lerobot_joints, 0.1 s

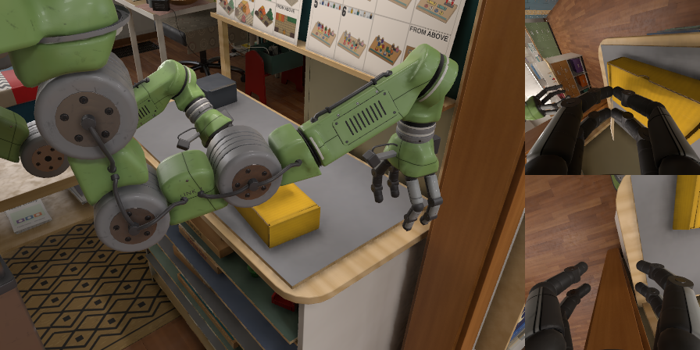R joints 24 8 80 28 66 -154 -29, 523 -396 185, 0 0 -100, 33 94 0, 69, tips 18 -43 147, 18 42 147, -18 43 147, -18 -43 147. L joints -12 -37 74 76 80 -106 -44, 431 -67 153, 13 -77 -62, 21 63 -75, 0, tips 18 7 146, 18 -6 146, -18 -9 146, -18 5 146. Torso joints 671. Base. Camera -107 -735 718, 54 62 -56, 74 -67 -2
{"right_j1.pos": 24.1, "right_j2.pos": 7.5, "right_j3.pos": 80.0, "right_j4.pos": 27.9, "right_j5.pos": 65.5, "right_j6.pos": -154.4, "right_j7.pos": -29.1, "right_grip.pos": 55, "right_thumb_x.pos": 18.5, "right_thumb_y.pos": -42.7, "right_thumb_z.pos": 146.6, "right_index_x.pos": 18.4, "right_index_y.pos": 42.4, "right_index_z.pos": 147.0, "right_middle_x.pos": -18.4, "right_middle_y.pos": 43.0, "right_middle_z.pos": 146.7, "right_ring_x.pos": -18.4, "right_ring_y.pos": -42.6, "right_ring_z.pos": 146.7, "left_j1.pos": -12.3, "left_j2.pos": -37.3, "left_j3.pos": 73.6, "left_j4.pos": 75.6, "left_j5.pos": 80.4, "left_j6.pos": -106.1, "left_j7.pos": -43.9, "left_grip.pos": 0, "left_thumb_x.pos": 18.2, "left_thumb_y.pos": 6.8, "left_thumb_z.pos": 145.9, "left_index_x.pos": 18.4, "left_index_y.pos": -6.3, "left_index_z.pos": 146.0, "left_middle_x.pos": -18.4, "left_middle_y.pos": -8.5, "left_middle_z.pos": 146.1, "left_ring_x.pos": -18.4, "left_ring_y.pos": 4.7, "left_ring_z.pos": 146.2, "t1.pos": 670.6, "forward.pos": 0.0, "left.pos": 0.0, "turn_left.pos": 0.0}

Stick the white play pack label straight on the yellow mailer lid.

{"right_j1.pos": 24.1, "right_j2.pos": 7.6, "right_j3.pos": 80.0, "right_j4.pos": 27.8, "right_j5.pos": 65.5, "right_j6.pos": -154.4, "right_j7.pos": -29.0, "right_grip.pos": 55, "right_thumb_x.pos": 18.5, "right_thumb_y.pos": -42.6, "right_thumb_z.pos": 146.6, "right_index_x.pos": 18.4, "right_index_y.pos": 41.6, "right_index_z.pos": 147.2, "right_middle_x.pos": -18.4, "right_middle_y.pos": 42.7, "right_middle_z.pos": 146.7, "right_ring_x.pos": -18.4, "right_ring_y.pos": -43.3, "right_ring_z.pos": 146.4, "left_j1.pos": -11.6, "left_j2.pos": -37.9, "left_j3.pos": 68.6, "left_j4.pos": 77.3, "left_j5.pos": 79.4, "left_j6.pos": -100.2, "left_j7.pos": -51.8, "left_grip.pos": 0, "left_thumb_x.pos": 18.2, "left_thumb_y.pos": 4.5, "left_thumb_z.pos": 144.3, "left_index_x.pos": 18.4, "left_index_y.pos": -2.0, "left_index_z.pos": 144.8, "left_middle_x.pos": -18.4, "left_middle_y.pos": -4.5, "left_middle_z.pos": 144.5, "left_ring_x.pos": -18.4, "left_ring_y.pos": 1.0, "left_ring_z.pos": 144.8, "t1.pos": 670.6, "forward.pos": 0.0, "left.pos": 0.0, "turn_left.pos": 0.0}
